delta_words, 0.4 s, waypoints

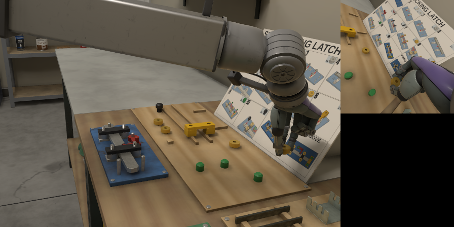R 237 301 629, 0 100 0, 64 0 77, 19, tips 15 31 122, 24 64 123, 7 65 123, -8 28 65, -16 31 57. Base. Camera 376, 1 35 94, 100 -3 0

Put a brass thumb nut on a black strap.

R left 1 close 15t501510497i499495499m500495498r500501499l500500501 B479459500
